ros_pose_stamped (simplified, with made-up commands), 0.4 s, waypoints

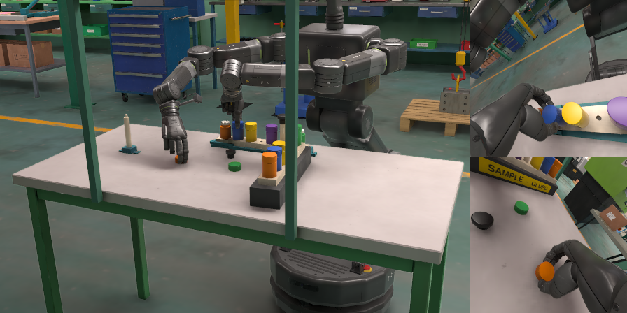R 647 -244 17, 0 0 -100, 62 79 0, 34, tips 15 20 125, 24 69 126, 6 69 125, -10 40 66, -21 39 59. L 415 -178 86, 0 0 -100, 80 60 0, 31, tips 15 -22 125, 23 -69 125, 5 -68 125, -10 -43 56, -22 -41 51. Base. Camera 1934 921 632, -76 -56 -34, -58 81 -3
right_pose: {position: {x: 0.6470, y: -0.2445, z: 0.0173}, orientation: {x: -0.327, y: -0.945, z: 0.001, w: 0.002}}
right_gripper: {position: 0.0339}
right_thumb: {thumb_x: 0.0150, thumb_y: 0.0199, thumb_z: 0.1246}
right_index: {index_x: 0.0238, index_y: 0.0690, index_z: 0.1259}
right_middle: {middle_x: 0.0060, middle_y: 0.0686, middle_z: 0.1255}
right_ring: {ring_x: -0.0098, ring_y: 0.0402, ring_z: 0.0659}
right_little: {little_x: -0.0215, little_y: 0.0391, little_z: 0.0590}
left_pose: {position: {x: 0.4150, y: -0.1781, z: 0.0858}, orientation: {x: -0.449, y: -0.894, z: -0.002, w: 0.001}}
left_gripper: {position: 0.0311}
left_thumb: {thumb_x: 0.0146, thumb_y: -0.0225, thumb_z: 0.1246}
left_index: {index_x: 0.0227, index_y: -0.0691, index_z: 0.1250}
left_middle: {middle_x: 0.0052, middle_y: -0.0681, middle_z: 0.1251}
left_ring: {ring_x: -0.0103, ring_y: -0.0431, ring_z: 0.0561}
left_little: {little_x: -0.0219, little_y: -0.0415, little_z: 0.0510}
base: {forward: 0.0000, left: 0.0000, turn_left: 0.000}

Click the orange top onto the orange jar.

right_pose: {position: {x: 0.6470, y: -0.2443, z: 0.0163}, orientation: {x: -0.327, y: -0.945, z: -0.002, w: 0.004}}
right_gripper: {position: 0.0163}
right_thumb: {thumb_x: 0.0190, thumb_y: 0.0579, thumb_z: 0.1106}
right_index: {index_x: 0.0213, index_y: 0.0477, index_z: 0.1194}
right_middle: {middle_x: 0.0054, middle_y: 0.0511, middle_z: 0.1179}
right_ring: {ring_x: -0.0098, ring_y: 0.0401, ring_z: 0.0605}
right_little: {little_x: -0.0201, little_y: 0.0392, little_z: 0.0549}
left_pose: {position: {x: 0.4146, y: -0.1779, z: 0.0705}, orientation: {x: -0.449, y: -0.894, z: 0.001, w: -0.002}}
left_gripper: {position: 0.0166}
left_thumb: {thumb_x: 0.0187, thumb_y: -0.0595, thumb_z: 0.1113}
left_index: {index_x: 0.0217, index_y: -0.0509, index_z: 0.1199}
left_middle: {middle_x: 0.0052, middle_y: -0.0518, middle_z: 0.1190}
left_ring: {ring_x: -0.0106, ring_y: -0.0426, ring_z: 0.0556}
left_little: {little_x: -0.0215, little_y: -0.0414, little_z: 0.0510}
base: {forward: 0.0001, left: -0.0004, turn_left: 0.000}
